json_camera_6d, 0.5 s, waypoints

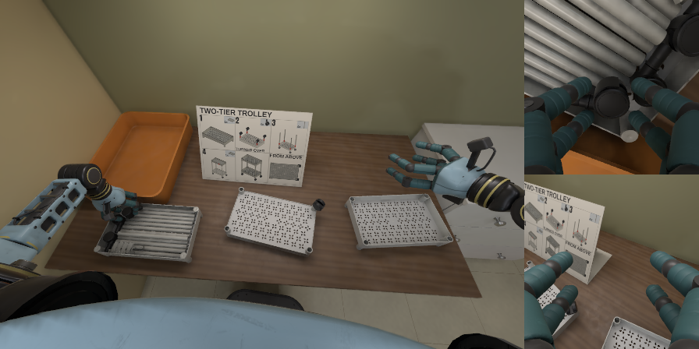R 343 -38 488, -41 -45 80, 89 -37 25, 69, tips 19 -43 131, 19 43 131, -19 43 131, -19 -43 131. L -479 129 729, 0 57 82, -89 37 -26, 35, tips 18 25 131, 19 -26 131, -19 -25 131, -19 25 131. Base. Head 8 56. Camera 748, 0 -56 -83
{"right": {"position": [0.343, -0.038, 0.488], "rotation": [-0.187, -0.813, -0.551, 0.893, -0.374, 0.249], "gripper": 0.069, "thumb": [0.019, -0.043, 0.131], "index": [0.019, 0.043, 0.131], "middle": [-0.019, 0.043, 0.131], "ring": [-0.019, -0.043, 0.131]}, "left": {"position": [-0.479, 0.129, 0.729], "rotation": [0.451, 0.736, -0.504, -0.892, 0.372, -0.255], "gripper": 0.035, "thumb": [0.018, 0.025, 0.131], "index": [0.019, -0.026, 0.131], "middle": [-0.019, -0.025, 0.131], "ring": [-0.019, 0.025, 0.131]}, "base": [0.000, 0.000, 0.000], "head": [0.140, 0.977]}

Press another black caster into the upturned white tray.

{"right": {"position": [0.343, -0.038, 0.488], "rotation": [-0.186, -0.813, -0.551, 0.893, -0.374, 0.249], "gripper": 0.069, "thumb": [0.019, -0.043, 0.131], "index": [0.019, 0.043, 0.131], "middle": [-0.019, 0.043, 0.131], "ring": [-0.019, -0.043, 0.131]}, "left": {"position": [-0.479, 0.129, 0.729], "rotation": [0.451, 0.737, -0.504, -0.892, 0.372, -0.255], "gripper": 0.018, "thumb": [0.018, 0.018, 0.131], "index": [0.019, -0.016, 0.131], "middle": [-0.019, -0.016, 0.131], "ring": [-0.019, 0.016, 0.131]}, "base": [0.000, 0.000, 0.000], "head": [0.139, 0.977]}
